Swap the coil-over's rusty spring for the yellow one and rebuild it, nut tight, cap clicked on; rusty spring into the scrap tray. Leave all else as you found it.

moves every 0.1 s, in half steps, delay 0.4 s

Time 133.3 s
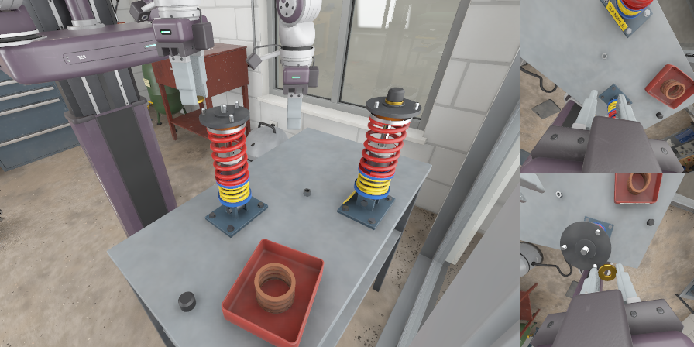C534 R471533372499600500476500403033e418433385 L517562391499600500499500400036e483451421

R497506499 L518578508499464498500
L515584505499462498500
L512586505499464498500
R498498501 L508584502499466498500
L503580501499468498500
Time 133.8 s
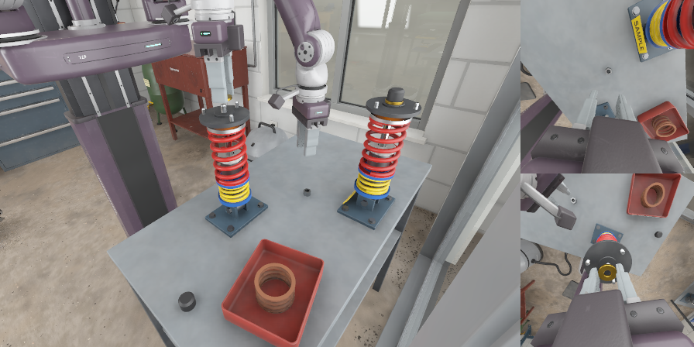C534 R479536376500600500481500402033e423438386 L524580394499600500530501405036e489466421

L500560500499480498500
L497538499
R496498500 L497516499499498498500
hold
hold
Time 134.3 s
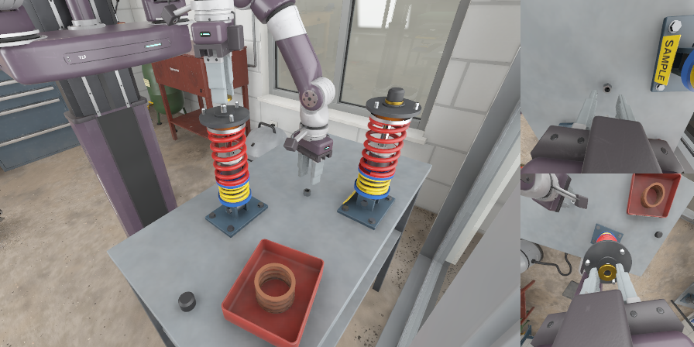C534 R479536376500600500481500402033e423438386 L527603395499600500559501419036e492489421

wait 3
R496498500
L495496499
hold
hold
R497498499
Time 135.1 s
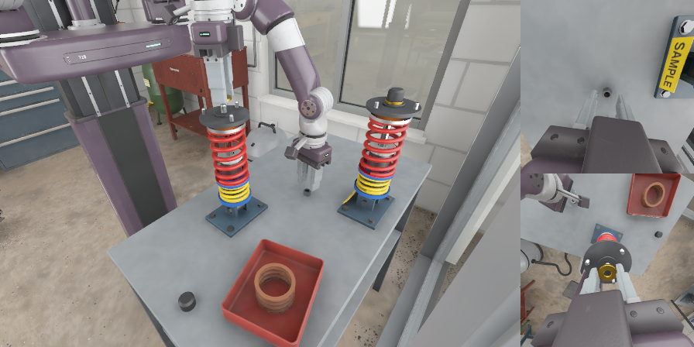C534 R479536376500600500481500402033e423438386 L527607395499600500561500421036e492495421

hold
R496500500499500503500 L498508501
R496502500501500506500 L498524501502504499500
R496506500502500508500 L497534499
R497512499 L497532499499502498500
R497514499 L497522499
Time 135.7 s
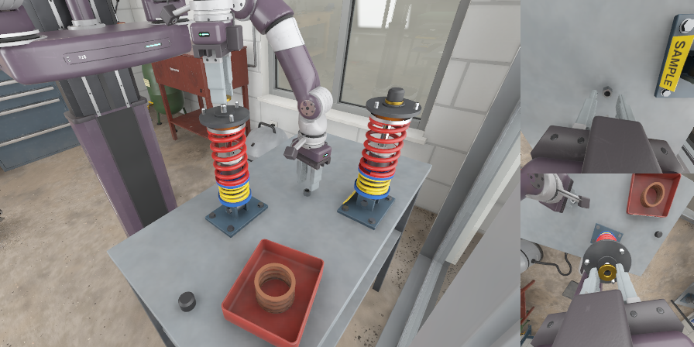C534 R479536376500600500481500402033e423437386 L527607395499600500561500421036e492495421

R497514502
R496510500
R497504499
hold
hold
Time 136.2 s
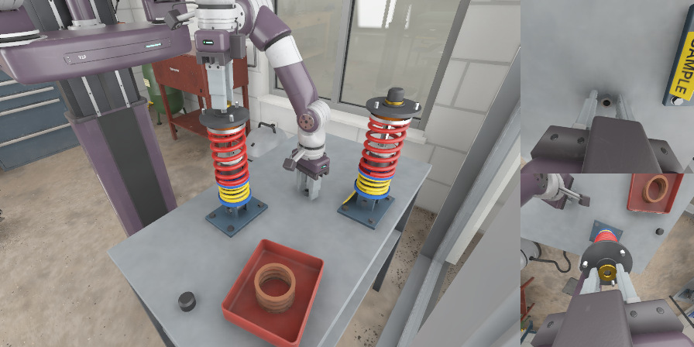C534 R479539376496600501481500402033e426440386 L527614394500600500559500419036e491504421

R497506499
R497512499
R497510499
hold
hold
R496498500500500500514 L498498501500500500464
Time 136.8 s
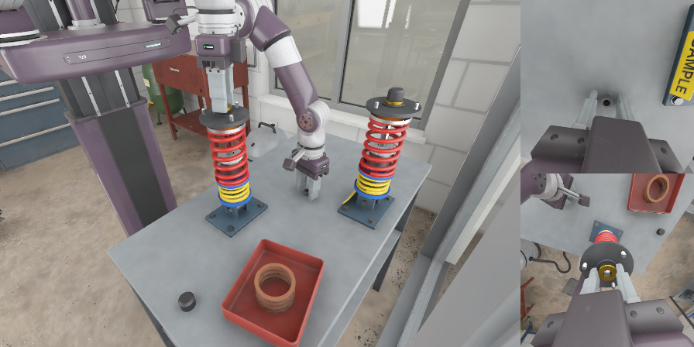C534 R478541376496600501481500402033e426441386 L527614394500600500559500419036e491504421

hold
hold
hold
R497488499 L497486502500498500500
R497468495500502500500 L496466500500494500500
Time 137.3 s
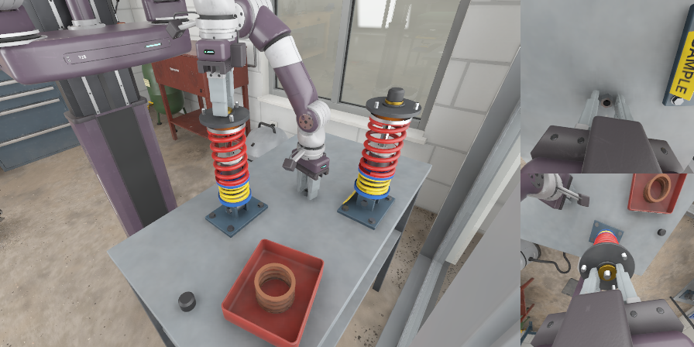C534 R478542375496600501481500402047e427442386 L527614395500600500559500419018e491504422

R489460474500508500500 L497442499500484500500
R479468445499514498500 L496426500500474500500
R471484422499520498500 L493416500501468502500
R468506410500524500500 L491412496501466502500
R468524405500526500500 L488408495501464502500
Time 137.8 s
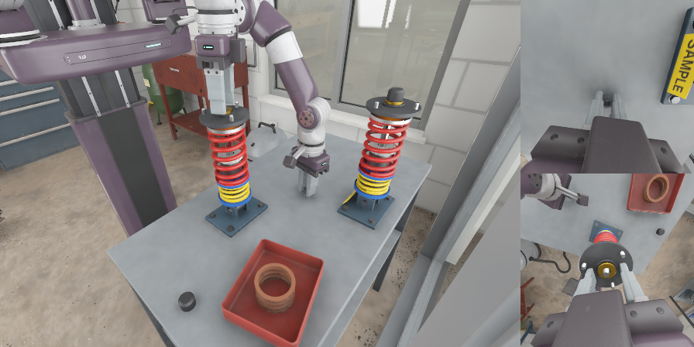C534 R478539375496600501480500402047e426440385 L527611395500600500561500421018e491500421

R469536407499526498500 L486408496501464502500
R469546411497524499500 L482408497501464502500
R471554418497522499500 L478406494501464502500
R473564421496520498500 L474404492501464502500
R476572426496518498500 L468404489501464502500
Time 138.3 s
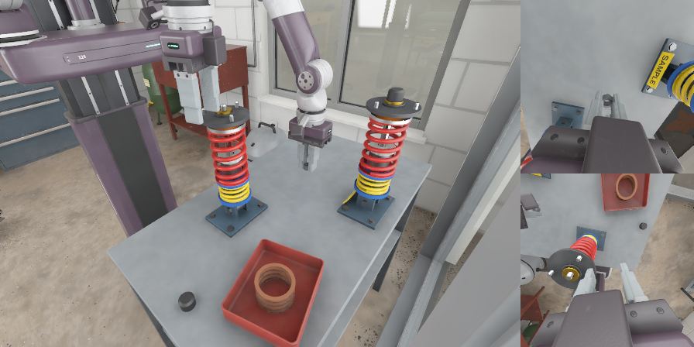C534 R472538354497600502462501408047e422439375 L526589394500600499581499442018e491476420

R478578434497516499500 L461406488503466501500
R479584440499516498500 L455404487501466502500
R481588448498514497500 L449410484501468502500
R484592456496510498500 L442414480501470502500
R488598463496508498500 L436420477501472502500
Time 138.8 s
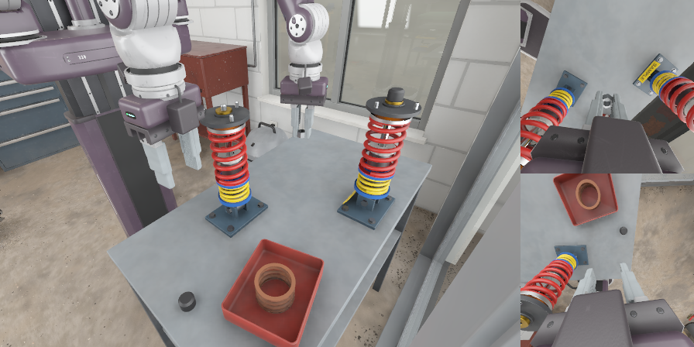C534 R465554331498600502444500417047e422451360 L520564392500600499596499472018e484453421

R491602473496506498500 L429428477501474502500
R493602483496504498500 L420440475501476502500
R497596490 L411454471501480502500
R498580497 L410474469499482503500
R498554501 L414500471499484503500
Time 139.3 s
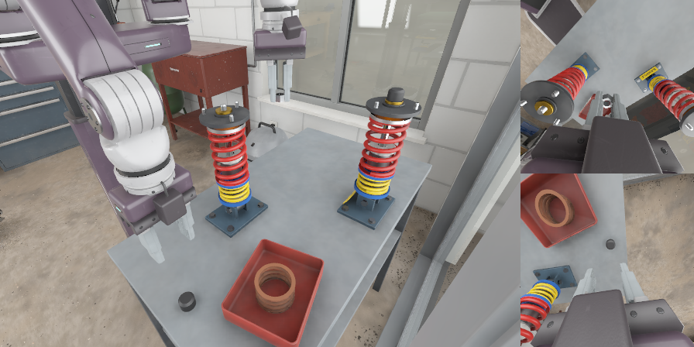C534 R460579317499600502435500424047e423473349 L505540386501600500600499501018e471434424

R499528503 L434520478501486502500
R499510503 L463532489501486502500
L486528496498490501500
hold
R501498502
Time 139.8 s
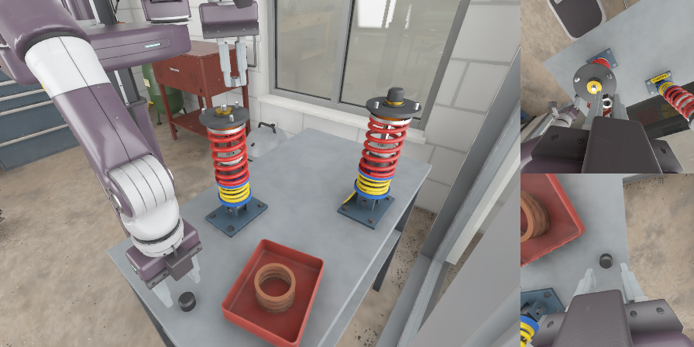C534 R459601314499600501433500426047e423495347 L483531378501600500598500520018e457427423

R499498503500502500500
hold
hold
hold
hold
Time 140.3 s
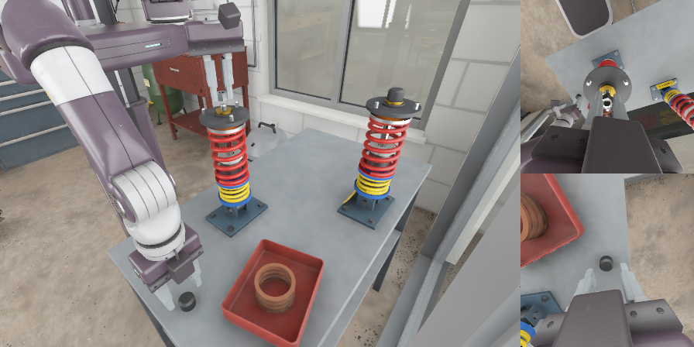C534 R459603314500600500433500426047e423496347 L478537376500600500596500527018e456429420

hold
R499498503 L500500504
hold
R501498502
R501496502
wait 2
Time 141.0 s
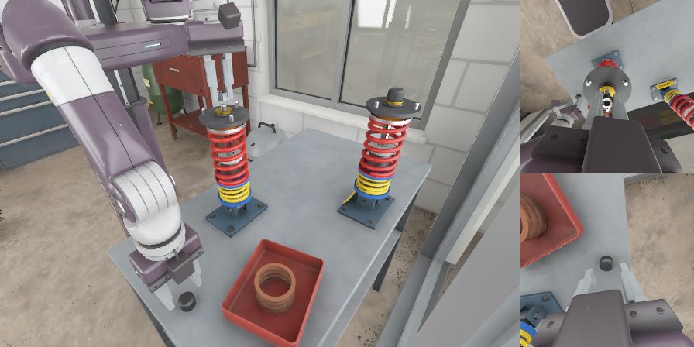C534 R459603314500600500433500426047e423496347 L478537377500600500596500527018e456429420

L499504503
L499512503
L498516501
L500512500
L499506503
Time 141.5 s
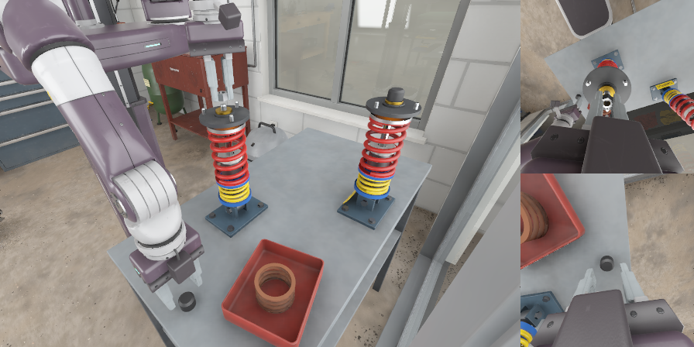C534 R460603314500600500433500426047e423496347 L478537377500600500596500527018e456429420

hold
R499498503 L499500503
hold
hold
L499500503500526500500
L499500503500554500500
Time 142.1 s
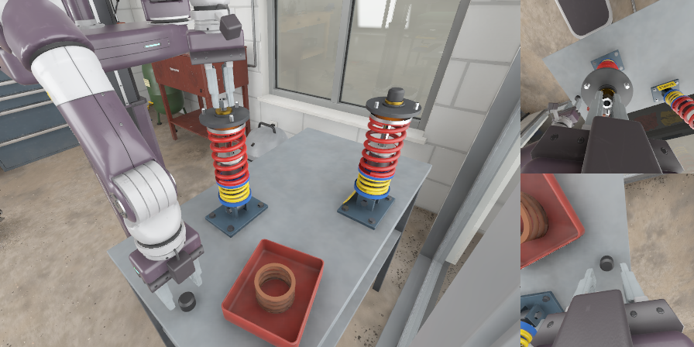C534 R459603314500600500433500426047e423496347 L478540377500600500596500527018e456431418

L499500503500578500500
L499500503500596500500
L499500503500604500500
L499500503498604501500
L499500503498604501500
L499500503499606498500
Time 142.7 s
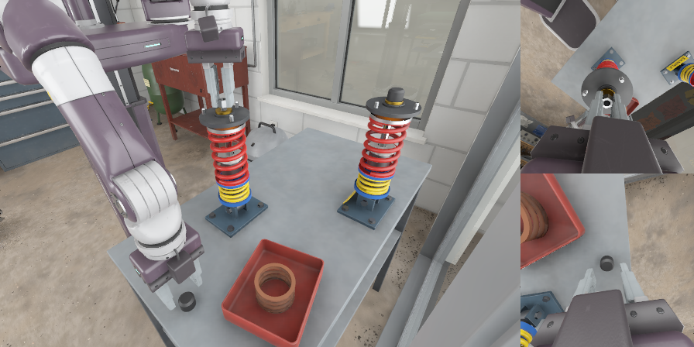C534 R460603314500600500433500426047e423496347 L478540377500600500598500481018e456431418

L499500503499606498500
L499500503500606500500
L498500504500606500500
L498500504498604501500
L498500504500604500500
